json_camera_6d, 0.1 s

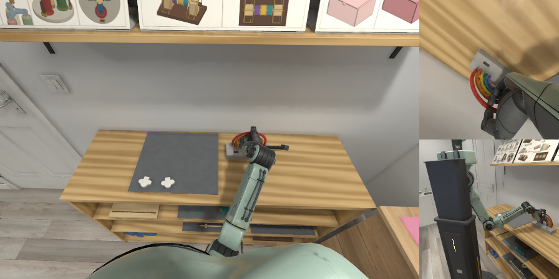R 190 -37 874, 2 -77 64, -8 64 76, 0, tips 23 42 128, 25 68 130, 8 54 78, -13 51 69. Base. Head -40 49. Camera 789, 0 -65 -76
{"arm": {"position": [0.190, -0.037, 0.874], "rotation": [0.997, 0.067, 0.047, -0.079, 0.640, 0.764], "gripper": 0.000, "thumb": [0.023, 0.042, 0.128], "index": [0.025, 0.068, 0.130], "middle": [0.008, 0.054, 0.078], "ring": [-0.013, 0.051, 0.069]}, "base": [0.000, 0.000, 0.000], "head": [-0.690, 0.860]}

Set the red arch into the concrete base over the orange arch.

{"arm": {"position": [0.190, -0.035, 0.877], "rotation": [0.997, 0.068, 0.046, -0.079, 0.640, 0.764], "gripper": 0.000, "thumb": [0.023, 0.045, 0.127], "index": [0.025, 0.064, 0.128], "middle": [0.008, 0.053, 0.079], "ring": [-0.013, 0.051, 0.069]}, "base": [0.000, 0.000, 0.000], "head": [-0.689, 0.860]}
